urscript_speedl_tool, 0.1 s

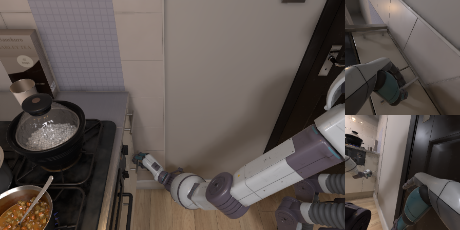R 771 1017 833, -62 78 -3, -62 -47 63, 119, tips 21 -14 152, 30 130 154, 6 130 154. L -166 1124 820, -69 57 45, 47 82 -32, 11, tips 23 -42 152, 29 -78 154, 6 -68 152. Camera 1396, 1 69 73, 100 -1 0

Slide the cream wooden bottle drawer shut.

speedl(in_tool([0.000, 0.000, 0.000, 0.00, 0.00, 0.00]), a=5) # right
rq_move(0) # right
set_thumb([0.000, 0.000, 0.000]) # right
set_index([0.000, 0.000, 0.000]) # right
set_middle([0.000, 0.000, 0.000]) # right
speedl(in_tool([0.096, 0.038, -0.174, 0.00, 0.00, 0.00]), a=5) # left
rq_move(171) # left
set_thumb([-0.003, 0.040, 0.008]) # left
set_index([-0.001, -0.064, 0.010]) # left
set_middle([-0.002, -0.011, 0.008]) # left
